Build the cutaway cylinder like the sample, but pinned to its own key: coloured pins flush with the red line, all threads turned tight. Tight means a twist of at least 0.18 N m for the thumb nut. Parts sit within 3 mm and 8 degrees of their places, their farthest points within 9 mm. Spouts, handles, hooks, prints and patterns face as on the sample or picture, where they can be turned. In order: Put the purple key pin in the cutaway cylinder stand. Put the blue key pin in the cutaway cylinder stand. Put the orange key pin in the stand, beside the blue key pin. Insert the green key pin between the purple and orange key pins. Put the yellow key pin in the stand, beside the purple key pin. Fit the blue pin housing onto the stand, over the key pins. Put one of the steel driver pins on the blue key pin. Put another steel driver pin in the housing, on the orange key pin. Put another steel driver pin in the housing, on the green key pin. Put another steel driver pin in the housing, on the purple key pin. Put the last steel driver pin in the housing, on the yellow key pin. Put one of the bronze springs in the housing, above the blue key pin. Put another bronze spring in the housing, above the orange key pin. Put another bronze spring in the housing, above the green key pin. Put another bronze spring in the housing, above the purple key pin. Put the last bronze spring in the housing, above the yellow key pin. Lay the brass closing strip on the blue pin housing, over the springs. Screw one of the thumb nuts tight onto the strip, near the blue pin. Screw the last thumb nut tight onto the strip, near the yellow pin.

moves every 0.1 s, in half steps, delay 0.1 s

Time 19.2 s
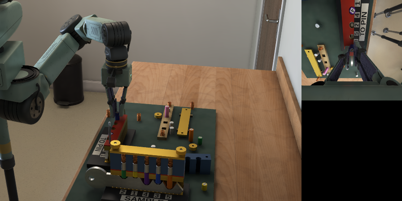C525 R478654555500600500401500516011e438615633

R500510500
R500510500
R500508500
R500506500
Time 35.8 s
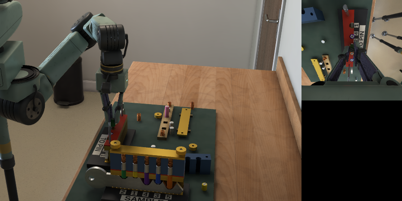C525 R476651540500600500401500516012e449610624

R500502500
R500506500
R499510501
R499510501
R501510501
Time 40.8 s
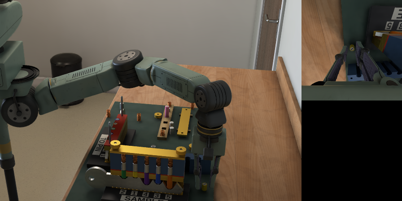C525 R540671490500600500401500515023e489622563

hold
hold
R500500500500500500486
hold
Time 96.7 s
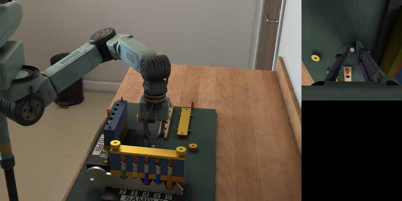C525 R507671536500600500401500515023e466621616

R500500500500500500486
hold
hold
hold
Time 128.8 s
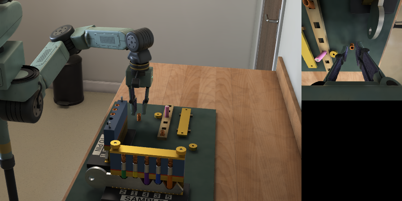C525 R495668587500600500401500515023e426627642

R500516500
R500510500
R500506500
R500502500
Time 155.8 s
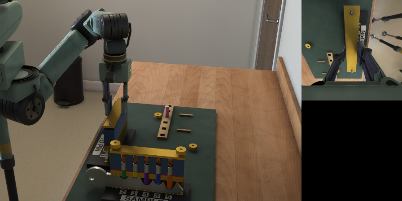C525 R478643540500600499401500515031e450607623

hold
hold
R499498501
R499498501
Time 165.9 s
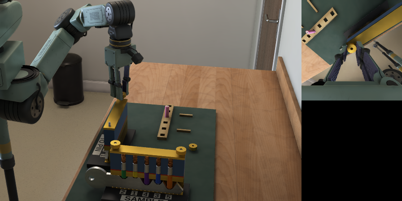C525 R481640562500600499431500428024e433609633

hold
R501502499
hold
hold
R503502500500542500500
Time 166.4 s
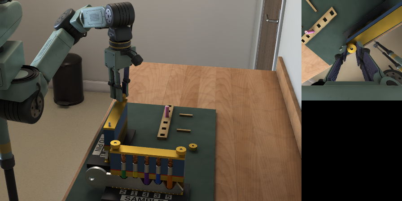C525 R481641561500600500431500428024e433609633

R504502501500586500500e534536503
R506502500500608500500e527528502
R504502499500610500500e510508499
R504502499500610500500e504502499
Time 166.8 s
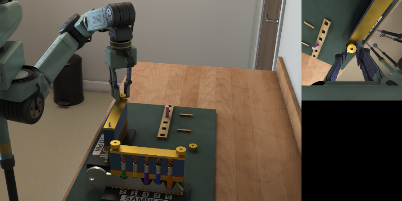C525 R481641562500600500405500469024e438614633

R504504499500612500500e501500499
R503504497500610500500e504502499
R503504497500608500500e501496499
R503504497500612500500e506500497
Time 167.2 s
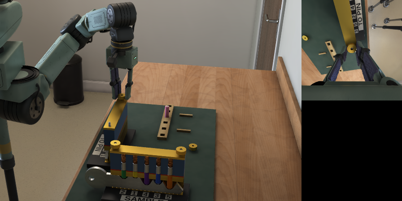C525 R482641562500600500407500536024e439615633

R501504496500612500500e507506499
R501504496500612500500e507506499
R500504494500610500500e499496499
R499504496500612500500e499496499
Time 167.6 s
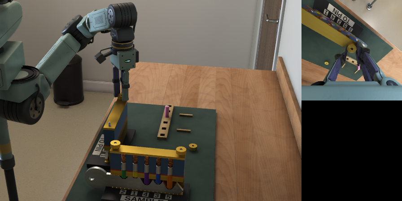C525 R482641561500600500459500591024e440615633

R499504496500612500500e511512500
R499504496500612500500e514514500
R497504497500606500510e520522500
R499504499500568500509
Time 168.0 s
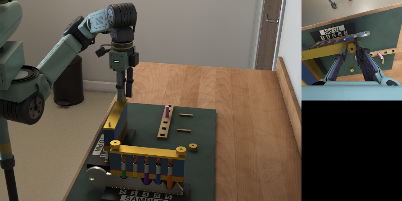C525 R482641560500600500545500589024e441616632

hold
hold
R499498499500492500500
R500500500500454500500
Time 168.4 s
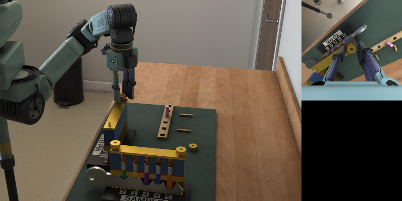C525 R482642560500600500569500572033e444619632

R500500503500412500500e451446498
R501498504500388500500
R501498504500384500500e451448493
R501500504499382499500e476480498
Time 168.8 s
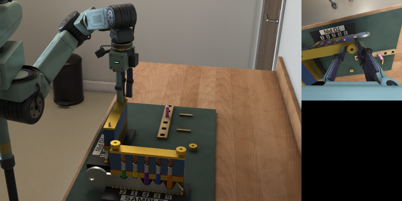C525 R482641560500600501524499597033e436610632

R500500503499384499500e486492500
R500500503500386500500e493496501
R497500503500386500500e499502501
R497500503500386500500e504510504
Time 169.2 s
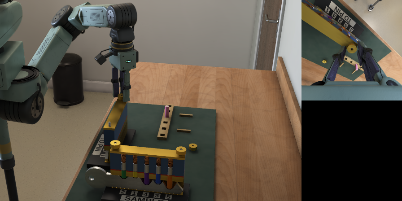C525 R482641561500600500444500583033e432606631

R497500503500384500500e500504503
R497500500500382500500e496498501
R497500500500382500500e497500503
R497500500500384500500e503506503
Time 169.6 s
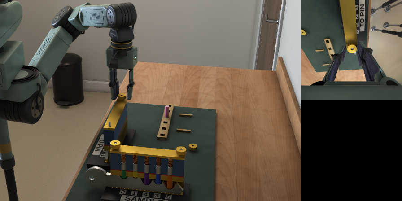C525 R482641562500600500401500514033e431606632

R497500500500384500500e497500500
R496500499500382500500e497498500
R496498499500384500500e501502501
R497500497500384500500e507506501
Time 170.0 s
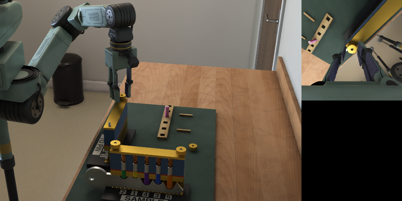C525 R481641562500600500423500437033e431607632

R499500496500384500500e499496499
R500500497500384500500e497494497
R500500497500384500500e501498499
R501500496500384500500e507504499
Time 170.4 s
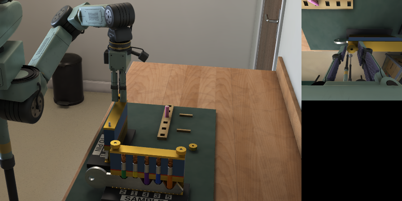C525 R481641561500600500495500400033e431606632

R501500496500384500500e503498497
R501500496500382500500e500496497
R501500499500384500500e503498497
R503500500500384500500e507504499
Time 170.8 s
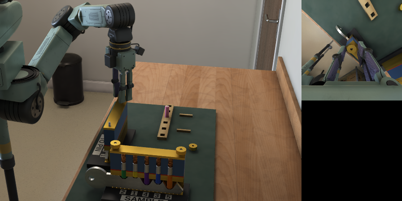C525 R481641560500600500571500429033e432606632

R503500500500392500500e500496497
R503500503500428500500e496496499
R501500504
R501500504500496500500
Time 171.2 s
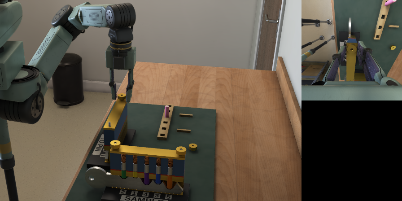C525 R481641560500600500600500492033e432606631

hold
hold
R500500500500500500488
hold
hold
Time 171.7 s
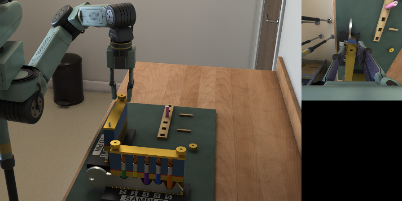C525 R481641561500600500600500494033e431606631

hold
hold
hold
R500500500500500500496
hold
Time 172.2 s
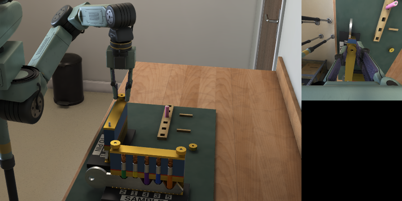C525 R481641561500600500600500494024e431606631

hold
hold
hold
R500500500500546500500
R500500500500592500500
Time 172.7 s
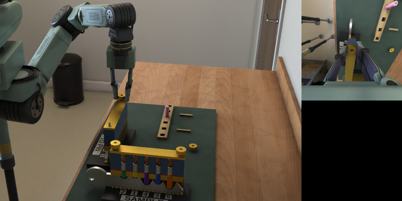C525 R481641561500600500600500492024e431606631

R500500500500614500500e544548507
R500500500500616500500e523526503
R500500500500616500500e506506500
R500500500500618500500e506506500
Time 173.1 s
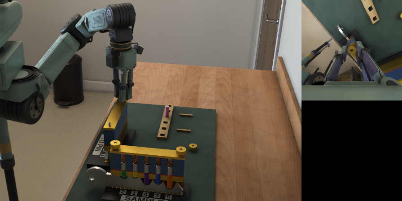C525 R481641561500600500571500430024e439614633

R500500500500614500500e503504500
R501500499500618500500e499496499
R501500499500616500500e500498500
R501500499500616500500e503502500
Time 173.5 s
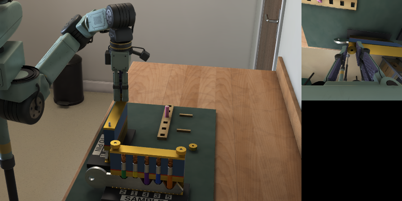C525 R481641561500600500484500401024e439614633

R500500500500616500500e499498499
R500500500500616500500e494494500
R500500500500616500500e500500500
R500500500500614500500e501500499
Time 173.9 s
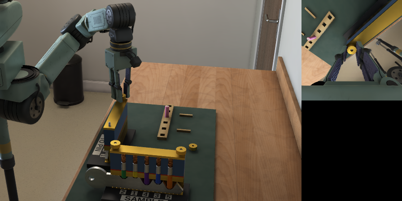C525 R481641561500600500417500444024e439614633

R500500500500618500500e504504499
R500500500500616500500e503502500
R500500500500616500500e499498499
R500500500500616500500e501500499
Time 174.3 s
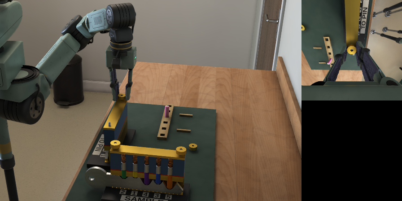C525 R481641561500600500401500514024e439615633

R500500500500618500500e501500499
R500500500500618500500e499496499
R500500500500618500500e496494499
R500500500500618500500e500500500
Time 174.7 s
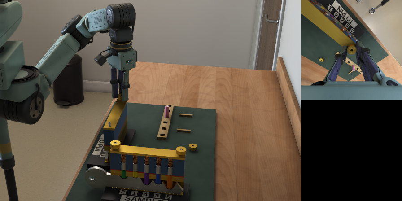C525 R482641561500600500453500589024e439615633

R500500500500616500500e500500500
R500500500500618500500e506504500
R500500500500616500500e508510500
R500500500500606500500e525528500
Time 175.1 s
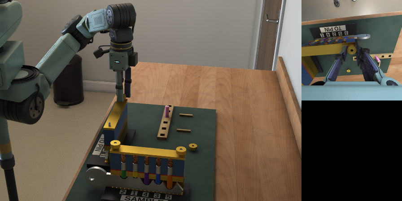C525 R481641561500600500535500594024e439615633

R500500500500570500500
hold
hold
hold
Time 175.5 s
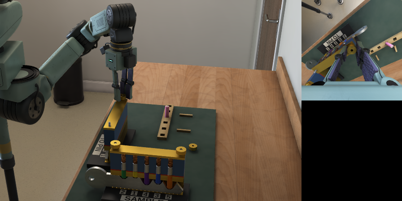C525 R481641561500600500569500572024e444619633

R500500500500500500510
R500500500500500500509
hold
hold
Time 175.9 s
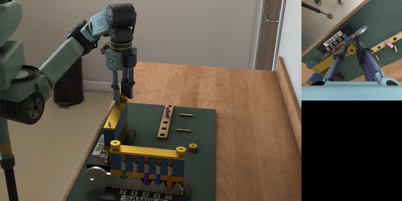C525 R481641561500600500569500572033e444619633

R500500500500474500500
R500500500500430500500e460458500
R500500500500398500500
R500500500501384499500
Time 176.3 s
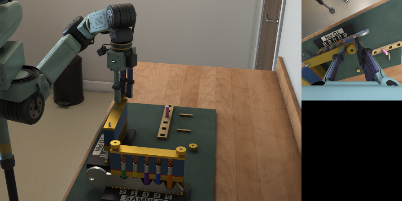C525 R481642561500600500544500590033e440616633

R500500500500382500500e460456494
R499500501500384500500e482482498
R501500501499386499500e494496500
R500500500500384500500e500502500
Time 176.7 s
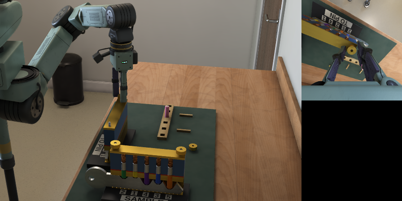C525 R481642561500600500462500592033e432606632

R500500500500386500500e504506501
R500500500500386500500e500500500
R500500500500386500500e497498500
R500500500500384500500e501502501
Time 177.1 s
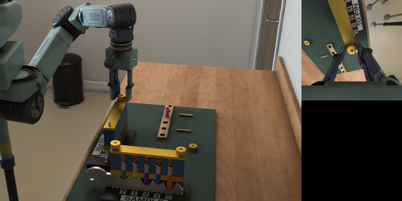C525 R481641561500600500406500535033e432606632

R500500500500382500500e506508503
R500500500500384500500e500498500
R500500500500386500500e496496499
R500500500501382499500e500500500
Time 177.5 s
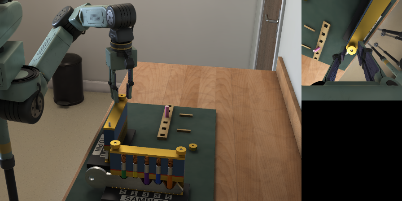C525 R481642561500600500407500464033e432607632

R500500500500384500500e503504500
R500500500500386500500e500498500
R500500500500386500500e500500500
R500500500500382500500e503504500
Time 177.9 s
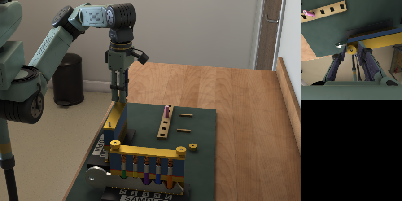C525 R481641561500600500464500407033e432606632

R500500500500384500500e499498499
R500500500500384500500e499496499
R500500500500384500500e503502500
R500500500500384500500e507508501
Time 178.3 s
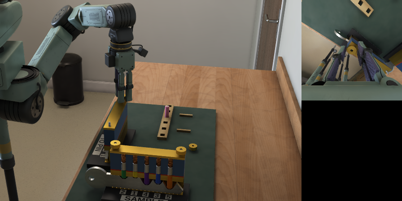C525 R481641561500600500554500416033e432606632

R500500500500382500500e499498499
R500500500500384500500e496494499
R500500500500410500500e500500500
R500500500500454500500
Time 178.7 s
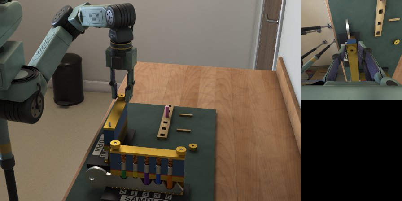C525 R481641561500600500598500482033e432606632

R500500500500486500500
hold
R500500500500500500489
hold
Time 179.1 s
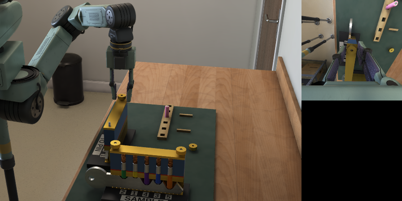C525 R481641561500600500600500494033e432606632

hold
hold
R501500499500500500495
hold
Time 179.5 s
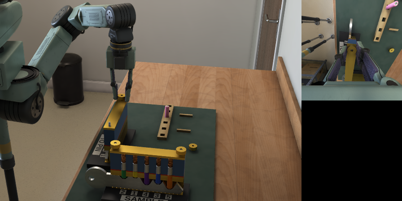C525 R481641561500600500600500494024e432606632

hold
hold
R500500500500526500500
R500500500500570500500e542546509
R500500500500604500500e549554507
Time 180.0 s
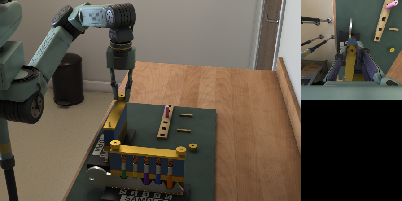C525 R481642561500600500599500489024e432607632

R501500499500614500500e527530504
R501500499500616500500e513514501
R501500499500616500500e504506501
R501500499500616500500e497498500
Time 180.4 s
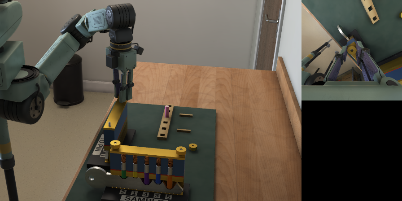C525 R481642561500600500563500422024e439614633

R501500499500616500500e496494499
R500500500500616500500e500500500
R500500500500618500500e500500500
R500500500500618500500e503504500
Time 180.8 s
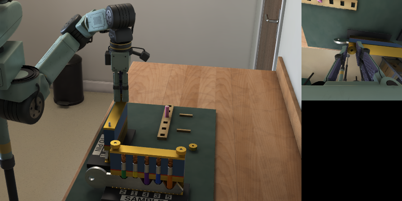C525 R481642561500600500485500401024e439615633

R500500500500616500500e500498497
R500500500501616501500e496494499
R500500500501616501500e501498499
R500500500500616500500e504502499
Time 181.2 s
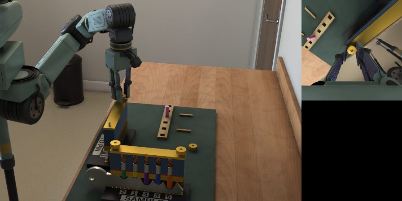C525 R481642561500600500422500437024e439614633

R500500500500616500500e503502500
R500500500500614500500e503502500
R500500500500614500500e499498499
R500500500500616500500e493492499
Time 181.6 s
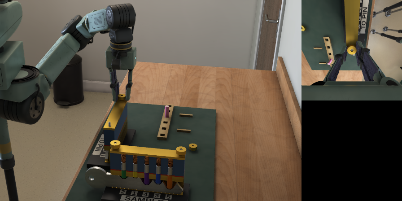C525 R482642561500600500401500515024e439615633

R500500500500616500500e500500500
R500500500501618501500e503500500
R500500500501614501500e499496499
R500500500500614500500e500500500
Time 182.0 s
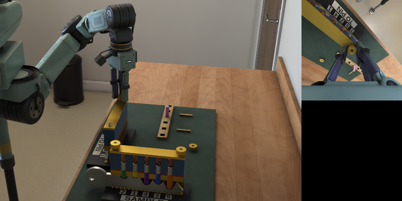C525 R481642561500600500445500583024e439615633

R500500500500616500500e506506500
R500500500500618500500e506506500
R500500500500618500500e520522500
R501500501500592500500
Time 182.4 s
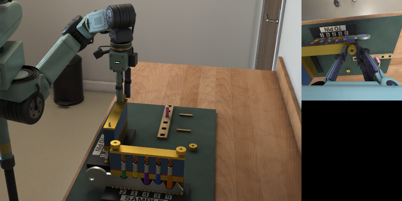C525 R481642561500600500534500594024e440615633

R501500501500544500500
R501500501500512500500
hold
hold
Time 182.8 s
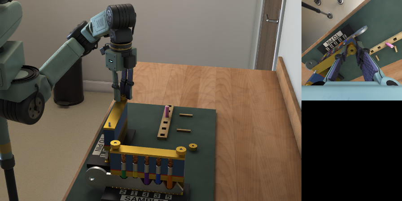C525 R481642561500600500569500572024e444620633

R500500500500500500510
R500500500500498500509
hold
hold
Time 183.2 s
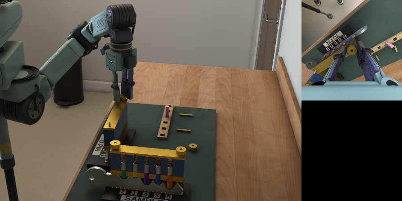C525 R481642561500600500569500572033e444620633

R500500500500476500500
R500500500500434500500e460456500
R500500500500400500500
R500498500500388500500e436430493
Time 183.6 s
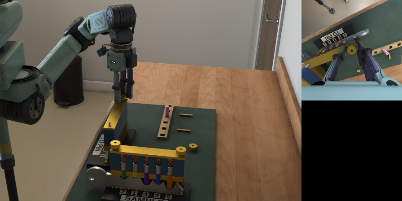C525 R481642561500600500553500585033e441616633

R500500500500388500500e456452493
R500500500500388500500e484484498
R500500500500388500500e494496500
R501500501500388500500e499500501
